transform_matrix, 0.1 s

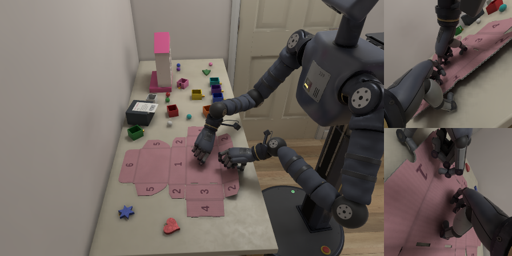R 540 -23 1, 34 -11 -93, 33 94 1, 30, tips 15 16 107, 16 78 108, 6 43 74, -10 40 66, -21 39 60. L 439 55 14, 34 -11 -93, -88 30 -36, 31, tips 16 -15 107, 16 -78 107, 6 -44 74, -10 -41 66, -22 -39 60. Base. Camera 699 831 849, -11 -78 -62, -99 16 -2
right matrix: -0.881 0.328 0.341 0.540 0.309 0.945 -0.110 -0.023 -0.358 0.008 -0.934 0.001; gripper: 0.030; thumb: 0.015 0.016 0.107; index: 0.016 0.078 0.108; middle: 0.006 0.043 0.074; ring: -0.010 0.040 0.066; little: -0.021 0.039 0.060
left matrix: -0.322 -0.883 0.341 0.439 -0.947 0.301 -0.114 0.055 -0.002 -0.360 -0.933 0.014; gripper: 0.031; thumb: 0.016 -0.015 0.107; index: 0.016 -0.078 0.107; middle: 0.006 -0.044 0.074; ring: -0.010 -0.041 0.066; little: -0.022 -0.039 0.060
base: 0.000 0.000 0.000

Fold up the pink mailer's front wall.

right matrix: -0.886 0.332 0.323 0.536 0.311 0.943 -0.115 -0.025 -0.343 -0.001 -0.939 -0.020; gripper: 0.036; thumb: 0.023 0.011 0.110; index: 0.015 0.081 0.110; ring: -0.010 0.041 0.066
left matrix: -0.330 -0.855 0.401 0.450 -0.944 0.299 -0.139 0.048 -0.001 -0.424 -0.905 0.026; gripper: 0.030; thumb: 0.016 -0.016 0.106; little: -0.021 -0.039 0.060
